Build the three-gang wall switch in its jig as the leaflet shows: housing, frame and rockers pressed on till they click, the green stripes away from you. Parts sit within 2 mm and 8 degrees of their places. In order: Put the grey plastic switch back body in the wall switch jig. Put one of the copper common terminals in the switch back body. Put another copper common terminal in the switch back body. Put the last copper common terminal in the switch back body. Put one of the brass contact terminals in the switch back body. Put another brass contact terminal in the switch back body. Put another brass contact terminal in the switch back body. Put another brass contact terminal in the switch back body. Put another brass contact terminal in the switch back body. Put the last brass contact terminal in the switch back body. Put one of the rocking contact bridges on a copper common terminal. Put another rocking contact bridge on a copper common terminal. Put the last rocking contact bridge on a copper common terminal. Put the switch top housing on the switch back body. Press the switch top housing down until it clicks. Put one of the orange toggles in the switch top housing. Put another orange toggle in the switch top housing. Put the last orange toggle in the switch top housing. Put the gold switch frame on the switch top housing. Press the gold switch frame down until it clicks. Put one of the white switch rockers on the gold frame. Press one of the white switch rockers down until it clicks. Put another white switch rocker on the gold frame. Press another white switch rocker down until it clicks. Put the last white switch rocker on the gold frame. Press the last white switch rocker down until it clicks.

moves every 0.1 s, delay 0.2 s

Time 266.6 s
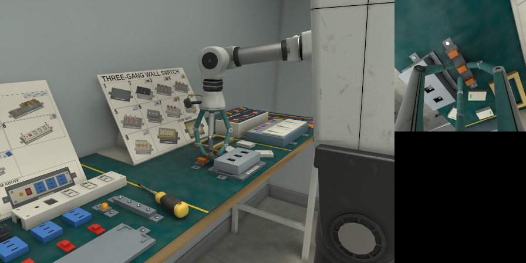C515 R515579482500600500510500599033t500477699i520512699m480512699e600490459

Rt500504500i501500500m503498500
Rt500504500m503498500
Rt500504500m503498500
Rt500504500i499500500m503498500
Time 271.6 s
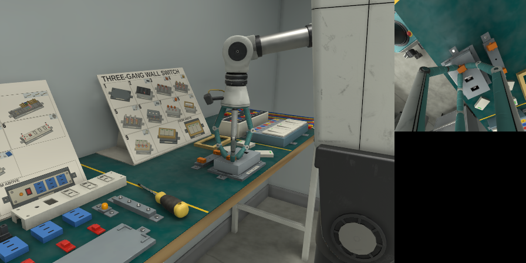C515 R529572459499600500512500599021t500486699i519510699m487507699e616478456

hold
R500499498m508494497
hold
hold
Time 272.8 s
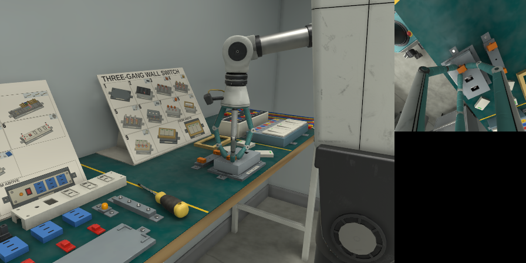C515 R529572459499600500512500599025t500484699i520512699m485509699e616478456

Rt500493500i508505500m494504500
hold
hold
Ri499499500
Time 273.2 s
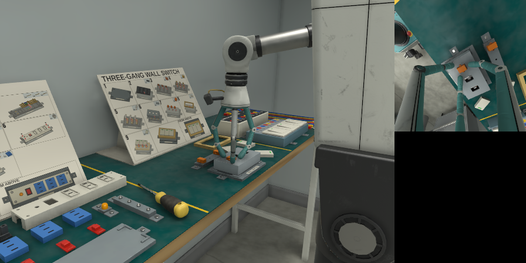C515 R529572459500600500512500599042t500475699i528516699m479512699e616479456

R500497498i498498500
R500492498i496498500
R500488498i496498500
R500489499i496498500
Rt500502500m502498500
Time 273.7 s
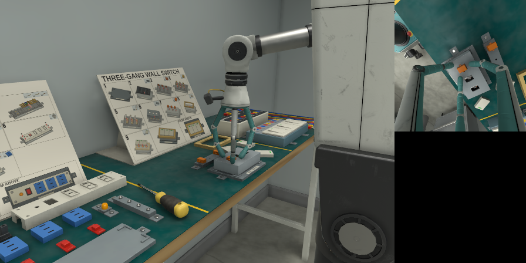C515 R529571459499600500512500599042t500474699i527515699m478513699e616478456

Rt500506498i493496498m508495498
Rt500499500i499499500m499500500
Rm497502501
hold
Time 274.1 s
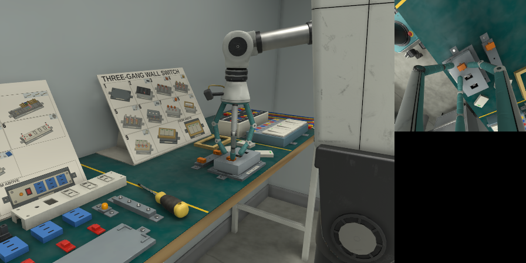C515 R529569459499600500512500599031t500478698i521512698m482510698e616478456

hold
R500498499
R500492500
R499486504
R496484517
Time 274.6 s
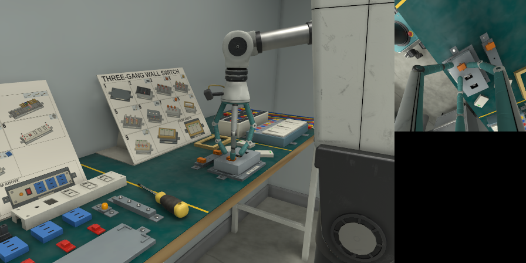C515 R529569459500600500512500599039t500474699i522513699m478513700e616477456

R492487531500499499500
R489493548
R486496558500499500500
R486500559500499500500
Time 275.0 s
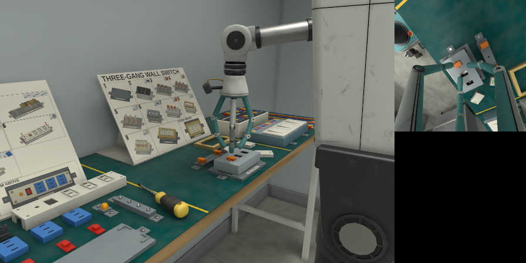C515 R528564466500600500511500599039t500474699i522513699m478513700e614478457

R487503553
R491509540501499500500
R493515528501499500500
R497517515
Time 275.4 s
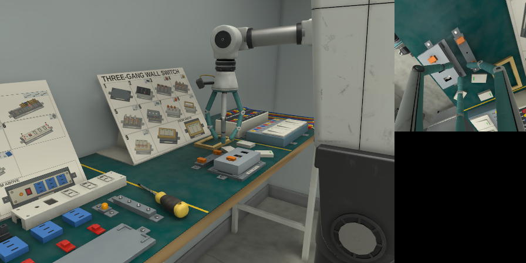C515 R523565485500600499510501599039t500474699i522513699m478513700e607483459

R499516506
R500510500
hold
R500500498
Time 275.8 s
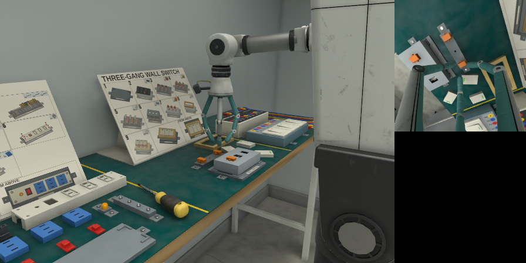C515 R522571491500600499510501600039t500474699i522513699m478513700e604486459

hold
hold
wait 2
R500507499500501500500
R500515499
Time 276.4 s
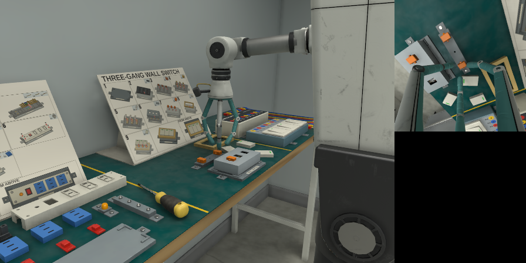C515 R522572491500600500510500600039t500474699i522513699m478513700e604486459

R500519498500502500500
R500516498
R500510498
hold
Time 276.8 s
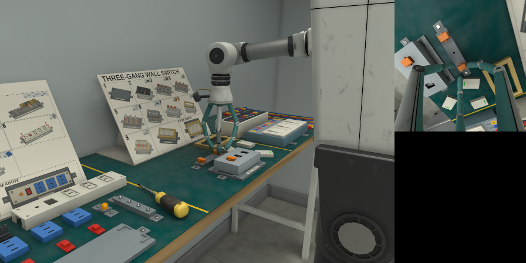C515 R522577491500600500511500599039t500474699i522513699m478513700e603488459

hold
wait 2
Rt500504500i496498500m504498500
hold
Rt500504500m504498500
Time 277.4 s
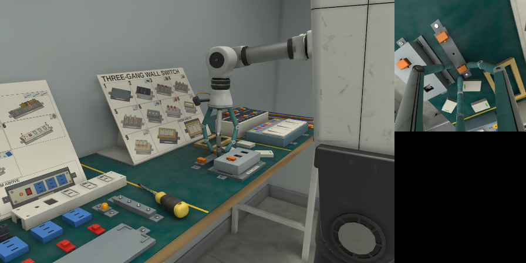C515 R522579491500600500512500599039t500474699i522513699m478513700e603488459

Rt500504500i501500500m504497500
Rt500504500m504497500
Rt500504500m504498500
Rt500504500m505498500
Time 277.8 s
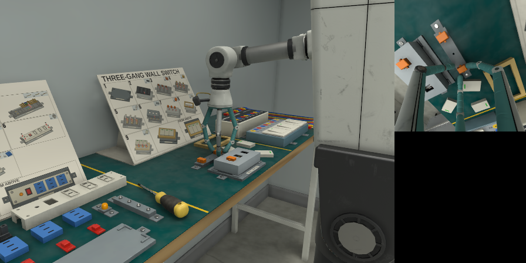C515 R522578491500600500512500599029t500480699i520512699m483510700e603488459

Rt500504500m504498500
Rt500504500m504497500
Rt500500501m500499500
Rt500503499i495497499m506497498
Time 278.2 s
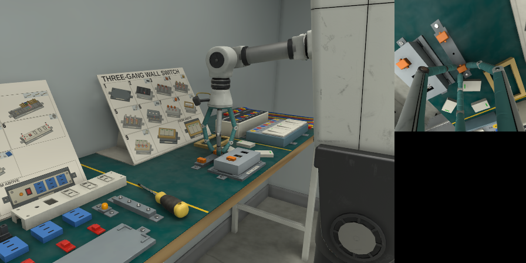C515 R522578491500600500512500599024t500484699i521512699m487508700e603488459

Rt500506498i490495498m510494496
Rt500507497
Rt500505498i494497498m506496497
Ri495496498
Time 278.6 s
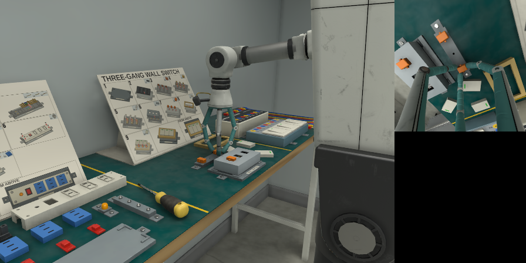C515 R522578491500600500512500599021t500485699i520511699m489507699e603488459

hold
hold
R500488498
R500476498
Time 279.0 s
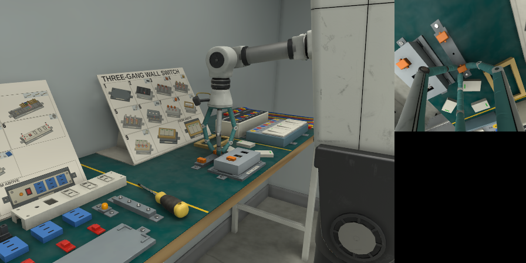C515 R522578491500600500512500599021t500485699i520511699m489507699e603488459

R501464496
R503460493
R508464486
R512470479
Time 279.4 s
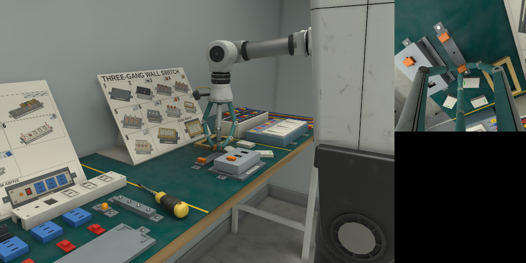C515 R522571490500600500511500599021t500485699i520511699m489507699e605485459

R518480469
R522489461
R525496455
R526502454
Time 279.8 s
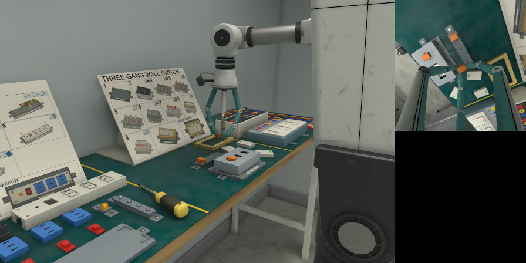C515 R526562483500600500512500599021t500485699i520511699m489507699e612479458

R522509462m505495498
R516516471
R509519484
R504518492
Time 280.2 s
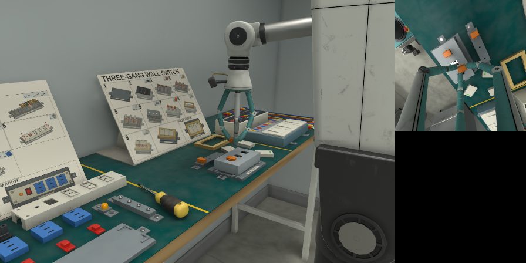C515 R534563470500600500512500599021t500485699i520511699m489507699e620473455

R501512497
hold
hold
hold
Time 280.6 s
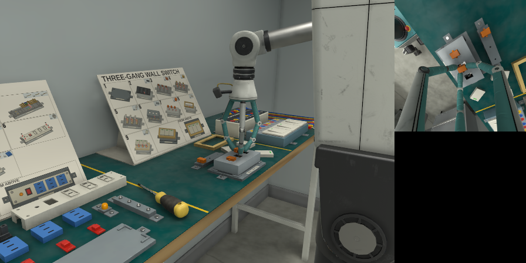C515 R536569467500600500512500599021t500485699i520511699m488506699e620473455

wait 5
R500499498501499500500
R500499498501497500500
R500501498
R500502499500498500500
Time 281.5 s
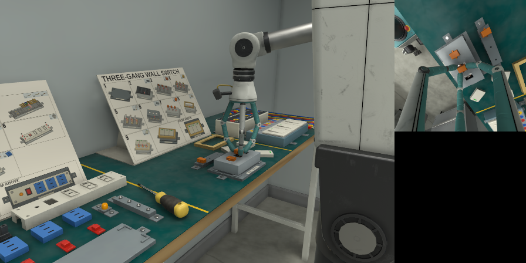C515 R536570467500600500510500599021t500485699i520511699m488506699e620474455

R500503499
R500503499
R500503498i495495498
R500504498
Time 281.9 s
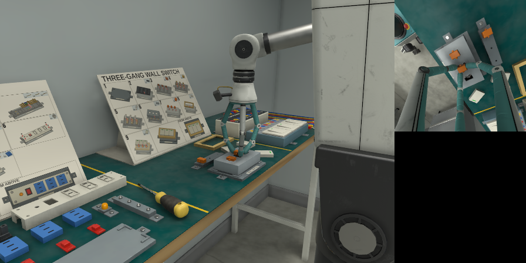C515 R535571467500600500509500600021t500485699i520511699m488506699e620474455

hold
hold
R500499499t500506498i493495498m506495498
Rt500507498i492495498m507494498
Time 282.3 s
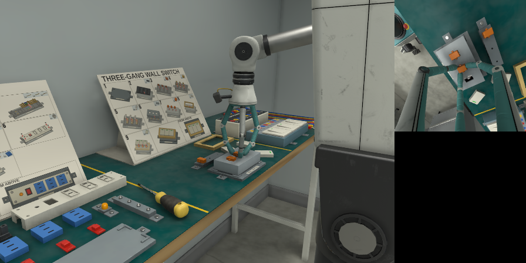C515 R535572467500600500509500600021t500485699i520510699m489507699e620474455

hold
hold
R500499498
hold
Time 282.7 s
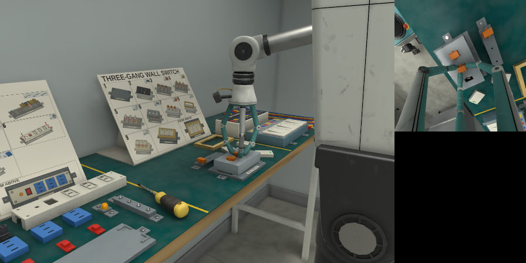C515 R535572467500600500509500600021t500485699i520510699m489506699e620474455

R501499498t500506498i494496498m505496498
Rt500502499i498499499m502498499
Rt500499500i501500500m499500500
Rt500499500i501501500
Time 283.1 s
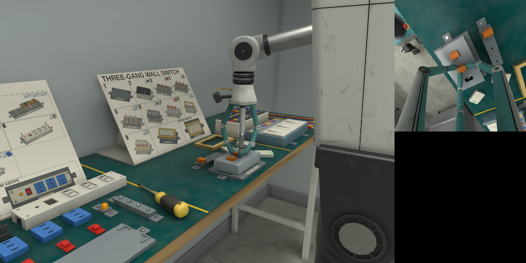C515 R535572467500600500509500600021t500485699i520510699m489507699e620474455

Rt500498500i501501500m498501500
Rt500498500i502501500m497501500
Rt500494500i504503500m493503500
Rt500490500i509506500m486508500
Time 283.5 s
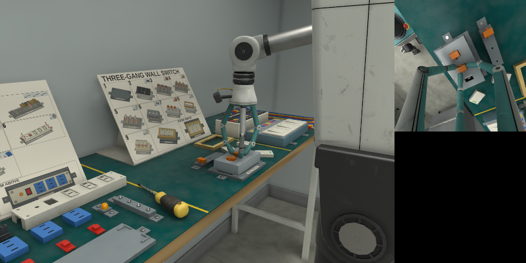C515 R536572467500600500509500600025t500482699i522511699m487507699e620474455

Ri509507500m485508500
Ri508506501m488507501
Rt500498501i505504501m496502501
Rm501500501
